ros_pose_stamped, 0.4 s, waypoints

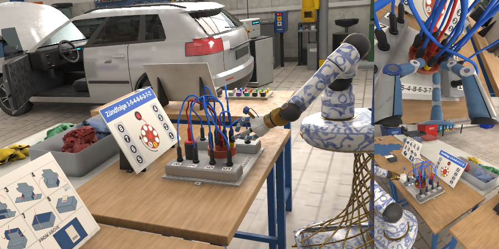R 509 239 959, 73 -50 -46, -54 -84 4, 30, tips 0 -35 146, 15 8 146, -14 8 146. Base. Camera 550 1780 1496, 10 -95 -30, -99 -8 -9
pose: {position: {x: 0.5088, y: 0.2386, z: 0.9588}, orientation: {x: 0.824, y: -0.230, z: 0.491, w: 0.164}}
gripper: {position: 0.0295}
thumb: {thumb_x: 0.0000, thumb_y: -0.0351, thumb_z: 0.1460}
index: {index_x: 0.0154, index_y: 0.0082, index_z: 0.1461}
middle: {middle_x: -0.0138, middle_y: 0.0076, middle_z: 0.1462}
base: {forward: 0.0000, left: 0.0000, turn_left: 0.000}

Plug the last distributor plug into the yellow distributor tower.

pose: {position: {x: 0.4551, y: 0.2752, z: 1.0153}, orientation: {x: 0.862, y: -0.246, z: 0.418, w: 0.144}}
gripper: {position: 0.0751}
thumb: {thumb_x: 0.0000, thumb_y: -0.0500, thumb_z: 0.1464}
index: {index_x: 0.0374, index_y: 0.0212, index_z: 0.1461}
middle: {middle_x: -0.0368, middle_y: 0.0216, middle_z: 0.1462}
base: {forward: -0.0001, left: -0.0002, turn_left: 0.000}
